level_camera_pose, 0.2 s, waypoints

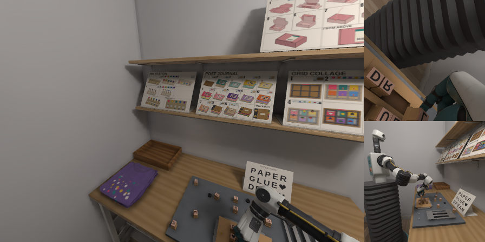R 241 652 297, -32 91 27, -52 7 -85, 7, tips 15 31 124, 16 61 125, 6 45 62, -10 43 56, -22 42 51. Base. Camera 757, 0 37 93, 100 0 0
R560663324468591527448507415007t500500500i500500500m500500500r500500500l500500500 B500500500

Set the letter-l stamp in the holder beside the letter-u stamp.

R572663322467591526456509411000t501512496i501489496l501500501
